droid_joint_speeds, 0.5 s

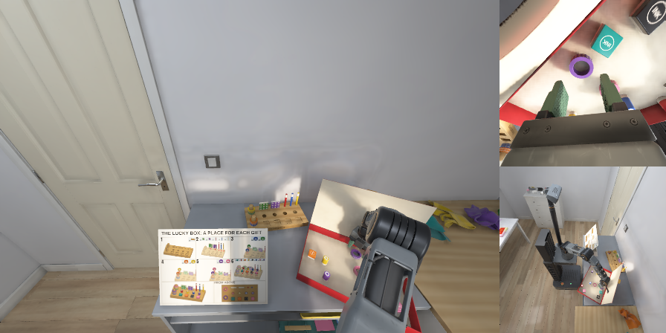R joints 38 57 78 0 45 18, 489 -338 66, 0 -1 -100, -83 -56 0, 55. Torso joints 578. Base. Camera 29 167 808, 85 1 -53, 1 -100 0

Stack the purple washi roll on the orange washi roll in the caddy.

[0.00, 0.19, -0.08, 0.00, -0.11, 0.00, 0.42, 0.000, 0.000, 0.000, 0.000]
